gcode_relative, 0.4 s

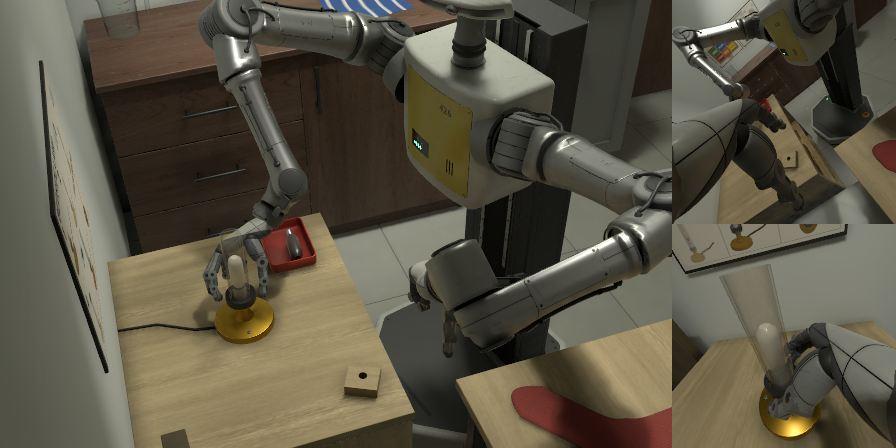R 609 35 83, 32 64 -71, 89 -45 0, 68, tips 12 9 134, 26 93 135, 7 93 135, -11 43 71. L 430 439 263, 0 0 -100, 28 96 0, 104, tips 9 10 133, 25 -108 136, 7 -112 135, -11 -44 71. Base. Camera 984 1162 1228, -36 -68 -64, -86 50 -5

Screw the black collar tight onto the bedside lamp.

T1 G91 G1 X1.5 Y-1.1 Z-1.1 A-0.2 B0.3 C43.2 S68.3
T2 G91 G1 X0.3 Y-1.0 Z0.3
M100 (base) 0.0 0.2 0.0
